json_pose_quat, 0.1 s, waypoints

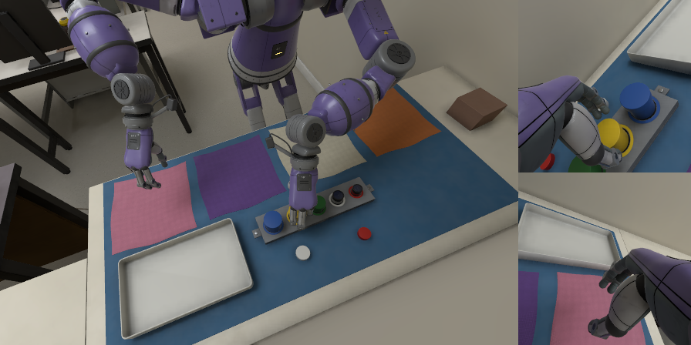R 328 -486 138, 0 1 -100, 84 -54 0, 50, tips 15 14 125, 24 79 126, 6 79 126, -10 40 66. L 544 -177 64, 1 -1 -100, -92 40 -1, 55, tips 15 -12 124, 24 -82 125, 7 -82 125, -10 -40 66. Base. Camera 773 -317 674, -52 13 -84, 37 93 -9
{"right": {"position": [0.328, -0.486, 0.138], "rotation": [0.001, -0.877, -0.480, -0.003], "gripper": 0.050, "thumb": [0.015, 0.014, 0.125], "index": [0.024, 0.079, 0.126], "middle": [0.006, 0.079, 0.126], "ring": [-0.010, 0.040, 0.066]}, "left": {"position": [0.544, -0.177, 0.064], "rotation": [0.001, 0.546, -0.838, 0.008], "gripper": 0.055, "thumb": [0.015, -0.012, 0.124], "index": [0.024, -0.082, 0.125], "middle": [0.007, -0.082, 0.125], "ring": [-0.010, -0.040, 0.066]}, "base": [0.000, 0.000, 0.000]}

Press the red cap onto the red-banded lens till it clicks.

{"right": {"position": [0.329, -0.485, 0.138], "rotation": [0.002, -0.876, -0.482, -0.002], "ring": [-0.010, 0.041, 0.066]}, "left": {"position": [0.546, -0.175, 0.083], "rotation": [0.000, 0.546, -0.837, 0.007], "gripper": 0.047, "thumb": [0.015, -0.021, 0.123], "index": [0.024, -0.077, 0.125], "middle": [0.007, -0.077, 0.124], "ring": [-0.010, -0.040, 0.065]}}
